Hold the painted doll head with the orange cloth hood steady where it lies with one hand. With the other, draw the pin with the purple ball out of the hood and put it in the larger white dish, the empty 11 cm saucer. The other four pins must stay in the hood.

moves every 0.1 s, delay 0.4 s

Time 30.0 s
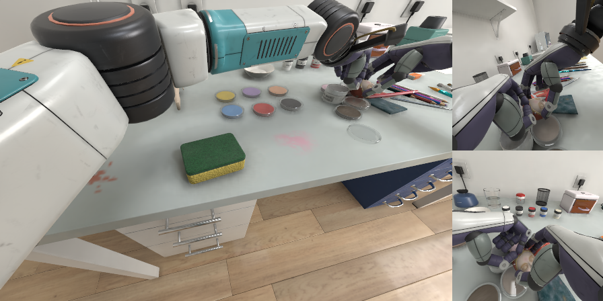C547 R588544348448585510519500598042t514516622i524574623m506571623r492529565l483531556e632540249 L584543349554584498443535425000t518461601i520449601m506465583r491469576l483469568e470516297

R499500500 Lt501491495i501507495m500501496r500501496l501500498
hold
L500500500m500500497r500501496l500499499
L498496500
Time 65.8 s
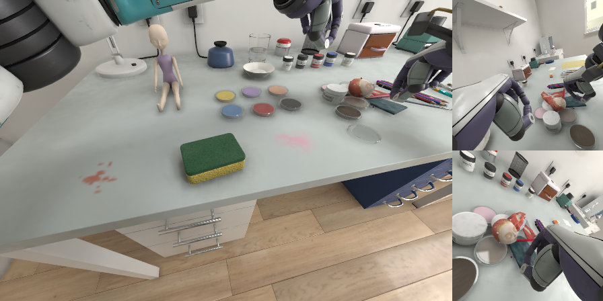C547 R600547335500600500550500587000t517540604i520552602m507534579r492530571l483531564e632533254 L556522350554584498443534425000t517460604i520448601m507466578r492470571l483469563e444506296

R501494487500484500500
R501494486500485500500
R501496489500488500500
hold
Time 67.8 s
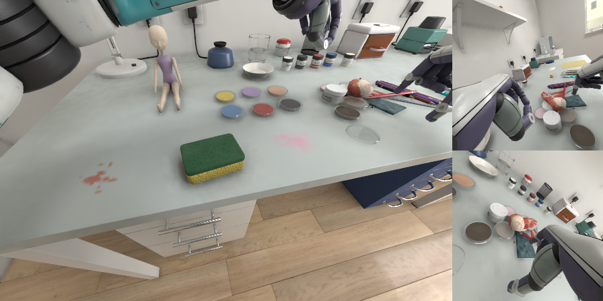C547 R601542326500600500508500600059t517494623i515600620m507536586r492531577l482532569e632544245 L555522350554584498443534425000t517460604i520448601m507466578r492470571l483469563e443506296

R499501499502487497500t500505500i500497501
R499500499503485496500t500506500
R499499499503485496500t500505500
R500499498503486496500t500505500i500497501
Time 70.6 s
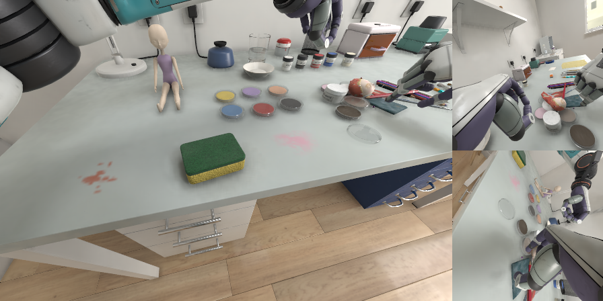C547 R598543328510590542404498527027t515513622i515574623m507536586r492531578l482532570e631550244 L556522350554584498443534425000t517460604i520448601m507466578r492470571l483469563e444506296

R495505506503486495500t500504500 L499500500
R494505506503486496500t500505500 L499499500
R495505506503486496500t500505500i500499500
R496505505503486496500t500505500
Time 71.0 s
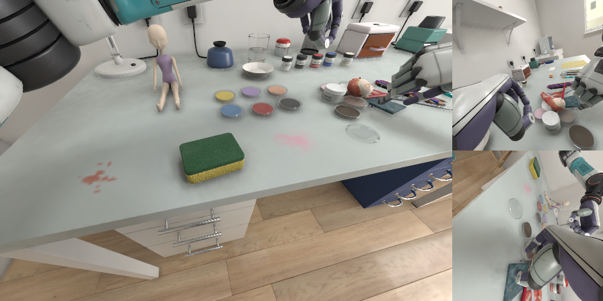C547 R596545331506587549400503506021t515517622i515571623m507536586r492531578l482532570e631548246 L556522350554584498443534425000t517460604i520448601m507466578r492470571l483469563e444506296

R497504503503489497500t500505500
R498504502t500505500i500499500
R500503501500499499500t500505500
R500501500t500505500
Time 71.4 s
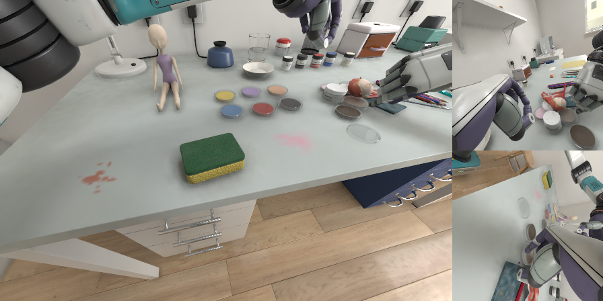C547 R593547334501585553402510485016t515523622i515570623m507536586r492531578l482532570e632544249 L555522350554584498444534425000t517460604i520448601m507466578r492470571l483469563e443506296

Rt500505500
Rt500505500
Rt500504500
Rt500504500i500501501
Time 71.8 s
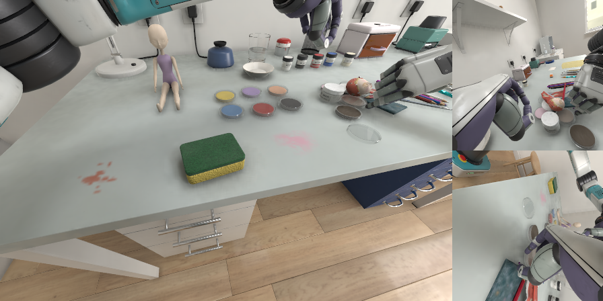C547 R593548335498584555403513478009t515528622i515568623m507536586r492531578l482532570e632543250 L556522350554584498443534425000t517460604i520448601m507466578r492470571l483469563e443506296

Rt499504500i499504501
Rt499504500
Rt500504500
Rt500504500
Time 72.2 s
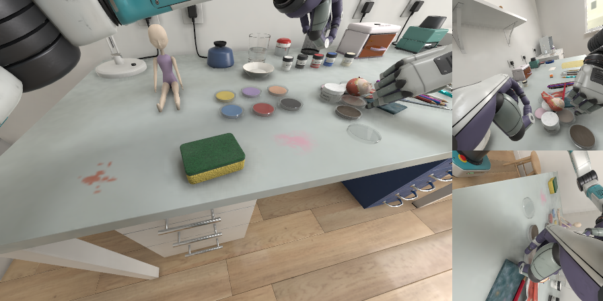C547 R592548335499584555403513478004t516534622i515568623m507536586r492531578l482532570e632543250 L556522350554584498443534425000t517460604i520448601m507466578r492470571l483469563e444506296

Rt500504500i500501500
Rt500504500
Rt500505500
Rt500502499i501493500
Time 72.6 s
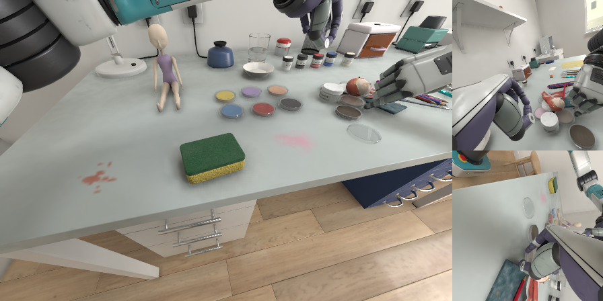C547 R592548335499584555403513478001t515538622i515572623m507536587r492531578l482532570e632543250 L556522350554584498443534425000t517460604i520448601m507466578r492470571l483469563e444506296

Rt500505497i501490499m500499497r500499497l501500499
Rt500505497i501490499m500498496r500499496l501499497 L500499499
Rt500505498m500498496r500499496l501499496
Rt500498500i500501500m500500501r500500502l500500502
Rt499501501i500499500
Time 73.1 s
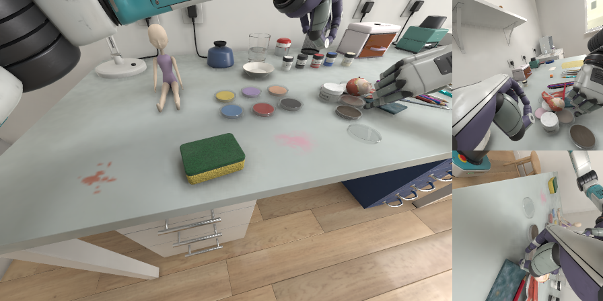C547 R592548335499584555403513478000t515540623i515571623m507537587r492531578l482532570e632543250 L556522350554584498443534425000t517460604i520448601m507466578r492470571l483469563e444506296

Ri500496499l500501504
Ri500496499
Rt500504499i501496499
R500499500i500503500
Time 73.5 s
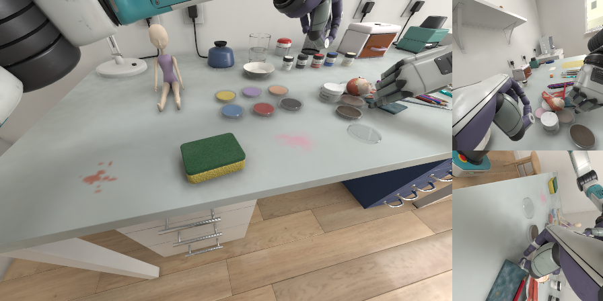C547 R593548335499584555403513478000t516540622i516563622m507536585r492531576l482531568e632543250 L556522350554584498443534425000t517460604i520448601m507466578r492470571l483469563e444506296

Ri499505501
Ri499506501
Ri499504501
Ri500501500
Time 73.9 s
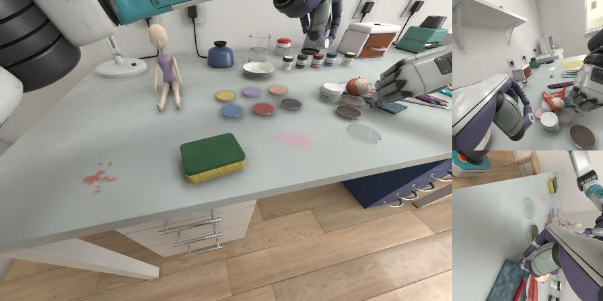C547 R593548335499584555403513478000t515540623i516558621m506537586r492531579l482532570e632543250 L556522350554584498443534425000t517460604i520448601m507466578r492470571l483469563e444506296

hold
Rt499501500i500498500
Ri500501500
Ri500501500
Ri500498500
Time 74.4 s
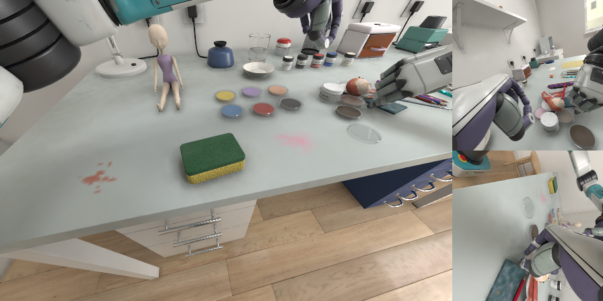C547 R593548335499584555403513478000t516541622i515564622m506537586r492531579l482532570e632543250 L556522350554584498443534425000t517460604i520448601m507466578r492470571l483469563e444506296

Rt500502499
Ri500499500
Ri500498500
Rt500501499i501496499
hold
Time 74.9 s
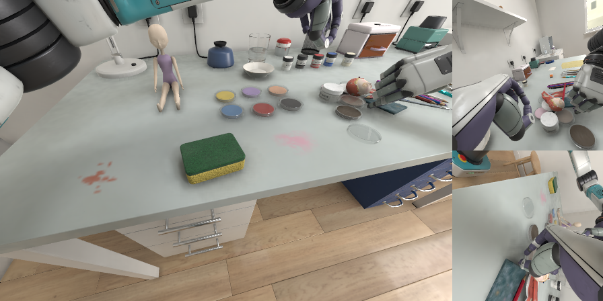C547 R593548335499584555403513478000t515540623i516564622m506537587r492531579l482532570e632543250 L556522350554584498443534425000t517460604i520448601m507466578r492470571l483469563e444506296

Ri501497499
Rt499500500i499504501
Ri499506501
R500499499 L500499499
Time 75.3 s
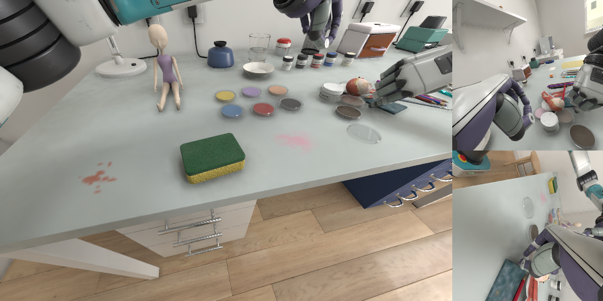C547 R593548335499584555403513478000t515540622i516560622m506537586r492531579l482532570e632543250 L556522350554584498443534425000t517460604i520448601m507466578r492470571l483469563e444506296

Ri500501500
Rt500501499i500501500
hold
hold
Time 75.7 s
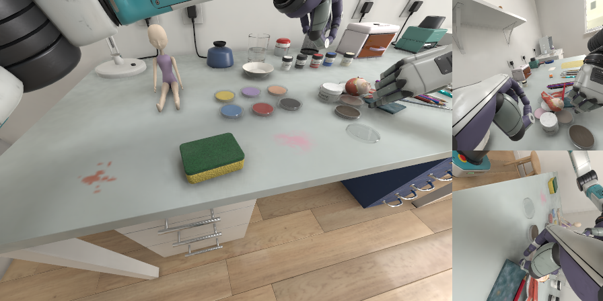C547 R593548335499584555403513478000t515539622i516563622m506537586r492531579l482532570e632543250 L556522350554584498443534425000t517460604i520448601m507466578r492470571l483469563e444506296

Rt500499500i500501500
R499500500
R500500500t500502499i499502500r500500499
Rt502518492i502487497m500498498r500499497l501500498
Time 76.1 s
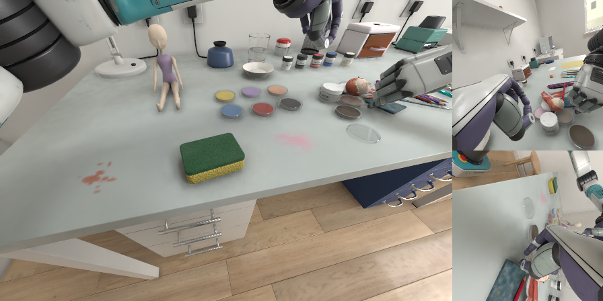C547 R593548335499584555403513478000t515539622i516564622m507537586r492531579l482532570e632543250 L556522350554584498443534425000t517460604i520448601m507466578r492470571l483469563e444506296

R500499499t505530483i505472490m500498496r500499496l501499496
Rt505533479i506467486m500498496r500499496l502499496
Rt502520488i503483493m500498496r500499496l502499496
Rt500511494i501493497m500498496r500499496l502500496
Rt499502499i500502501m500498496r500499496l501499496
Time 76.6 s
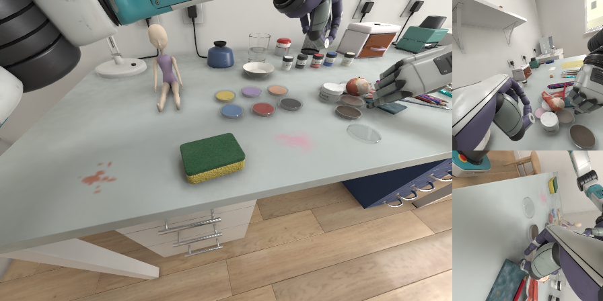C547 R593548335499584555403513478000t516542621i516563622m507537586r492531578l482532570e632543250 L556522350554584498443534425000t517460604i520448601m507466578r492470571l483469563e444506296

Rt498493502i499511502m500498496r500499496l501499496
Rm500498496r500499496l500499496
Rt498496502i499506501m501499496r500499496l500501499
Rm501499496r500500497
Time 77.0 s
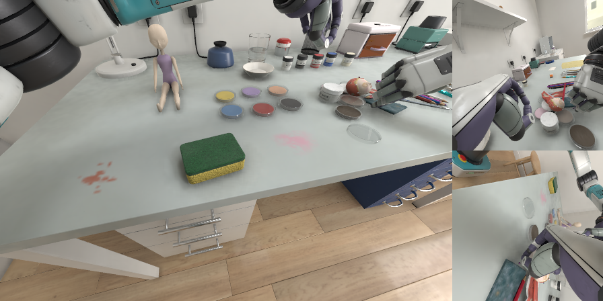C547 R592548335499584555403513478000t517547618i517557621m506537583r492529573l484531564e632543250 L556522350554584498443534425000t517460604i520448601m507466578r492470571l483469563e444506296

Rt501512495i502487497m500498497r500501499l500501503
Rt504525486i505472490m500498498r500501499l500500502
Rt505531480i506466485m500499497r500500497l501500500
Rt503521487i504479491m500499496r500499496l501500496
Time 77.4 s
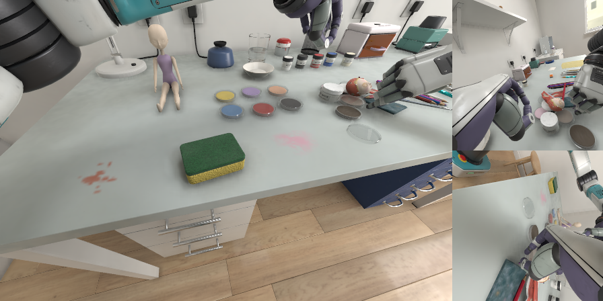C547 R592548335499584555403513478000t516541620i516566623m507535579r492528569l484530560e632543250 L556522350554584498443534425000t517460604i520448601m507466578r492470571l483469563e444506296

Rt501512493i502489496m500499496 L500499500
Rt500503498i501498500m500499496r500500496l500500496
Rt499494502i499508502m500499496r500500496l500500496
Rt499492503i499510502l500500499 L501500499
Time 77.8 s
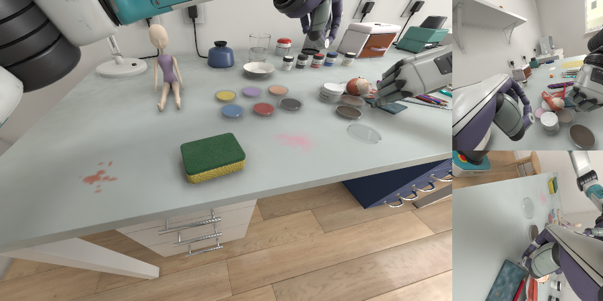C547 R592548335499584555403513478000t517549617i517557621m507535576r492529569l483531560e632543250 L556522350554584498443534425000t517460604i520448601m507466578r492470571l483469563e444506296

Rm500499500r499501499l500500503
Rt500507497i501493498m500499504r499501503l500500507
Rt503523488i504475491m500500504
R499499500t505531480i506466484m500500501r500501500l501500503 L499499500e499497499
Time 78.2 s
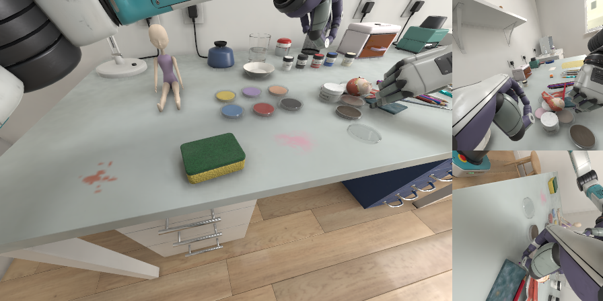C547 R593548335499584555403513478000t516546618i516561622m506534572r492528564l483531555e632543250 L556522350554584498443534425000t517460604i520448601m507466578r492470571l483469563e444506296

Rt503521487i504478490m501499496r500500496l501500498 Le499497499
Rt502512493i502488495m501499496l501500496
Rt501503498i501497500
Rt500495502i500506502m500499497r500499496l500500496
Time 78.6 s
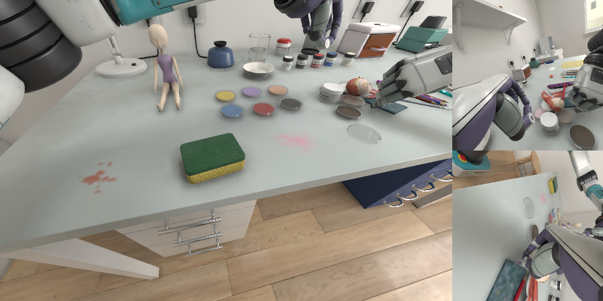C547 R593548335499584555403513478000t516549617i518558621m506533574r492529568l483531560e632543250 L556522350554584498443534425000t517460604i520448601m507466578r492470571l483469563e444506296

Rt499490503i498511502l500500499
Rm500500501r500501500l501500503
Rt501506497i501493498m500501505r499501504l501500507
Rt504523488i504474491
Rt505531481i506466485m500500502r499500500l500500503
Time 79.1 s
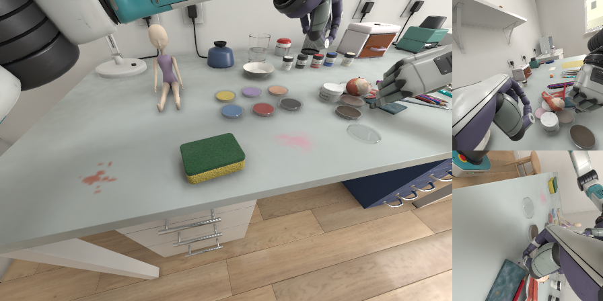C547 R592548335499584555403513478000t516549616i517560622m507533570r492529564l483531555e632543250 L556522350554584498443534425000t517460604i520448601m507466578r492470571l483469563e444505296

Rt503521487i503478489m500499497r500500496l500501498
Rt502512493i500488495l501500496
Rt502503498i502497500m500499497r500500496
Rt501495502i500506502m500499498r500499497l501500497
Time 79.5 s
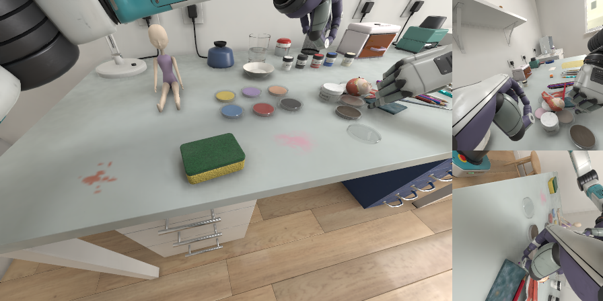C547 R592548335499584555403513478000t516549616i518559621m507533573r492529567l483530559e632543250 L556522350554584498443534425000t517460604i520448601m507466578r492470571l483469563e444505296

R499500500t500489504i499512502m500499498r500499497 L499500500
R499500500i498511502m500500501r499500500l501500503
Rt500498501i499503501m500500505r499501503l501500506 L499499500
R500499500t502516492i502481495m500501506r499501505l501500507
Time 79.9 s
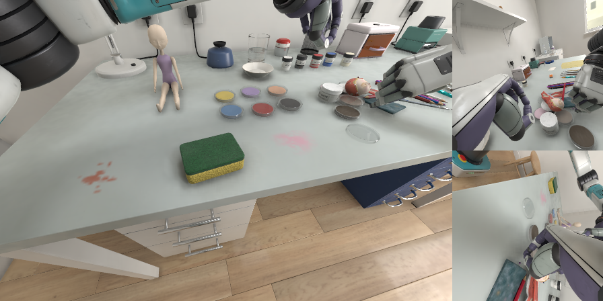C547 R592548335499584555403513478000t515551615i517559621m507533571r492529564l483531556e632543250 L556522350554584498443534425000t517460604i520448601m507466578r492470571l483469563e444505296

Rt505529483i506465486m500500504r500501502l501501504
Rt505527483i506469485m500500499r500500498l501501501
R501500499t503516491i504484493m500499496r500500496l500500497
Rt501507496i502493498l500500496
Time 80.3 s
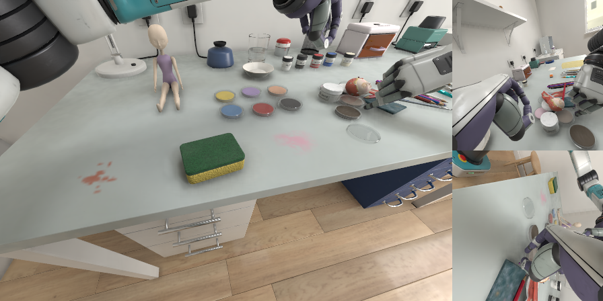C547 R592548335499584555403513478000t515542618i516571623m507532571r492529564l483530557e632543250 L555522350554584498444534425000t517460604i520448601m507466578r492470571l483469563e443505296

Rt500498501i501502502r500500496
Rt498490504i496511502m500499498r500499497l501500497
Rt498488505i497511502l501500500
Rt499494502i498504500m500500503r500500501l501500504
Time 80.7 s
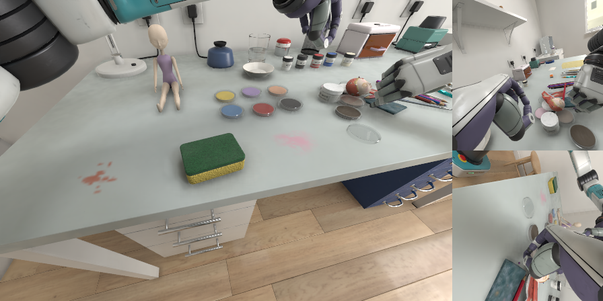C547 R592548335499584555403513478000t516552614i517559620m507533572r492529566l483531558e632543250 L556522350554584498444534425000t517460604i520448601m507466578r492470571l483469563e443505296

Rt502513494i502484496m500501506r500501504l501500507
Rt505528484i506468488m500501505r499501502l501500505
Rt505529483i506469486m500500501r499501499l501500502
Rt504519488i505480491m500499497r500500496l500500498
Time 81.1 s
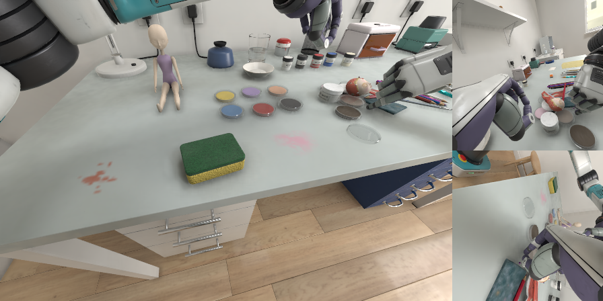C547 R593549335499584555403513478000t515545618i517568623m507532569r492529563l483531555e632543250 L556522350554584498443534425000t517460604i520448601m507466578r492470571l483469563e443505296

Rt502511493i503489496m500499497l500500496
Rt501502498i502498500m500499497
Rt499493502i500507502r500499497l501500497 L500499499
R500499500t499488504i499512502m500499498r500499497l501501499
